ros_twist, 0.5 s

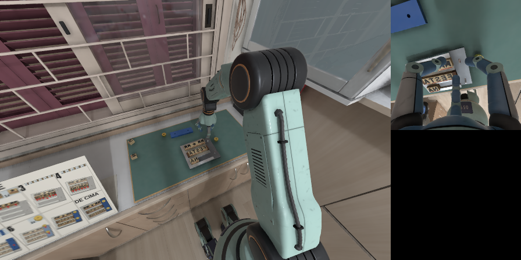R 483 -80 98, -1 1 -100, -72 -70 0, 43, tips 0 -30 147, 25 14 147, -25 15 147. Base. Camera 49 179 685, 60 -26 -75, -40 -92 0

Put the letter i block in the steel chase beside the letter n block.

twist: {linear: {x: 0.199, y: -0.177, z: -0.013}, angular: {x: -0.02, y: -0.01, z: 0.54}}
gripper: {position: 0.043}
thumb: {thumb_x: 0.000, thumb_y: 0.000, thumb_z: 0.000}
index: {index_x: 0.000, index_y: 0.000, index_z: 0.000}
middle: {middle_x: 0.000, middle_y: 0.000, middle_z: 0.000}
cmd_vel: {linear: {x: 0.000, y: 0.000}, angular: {z: 0.000}}
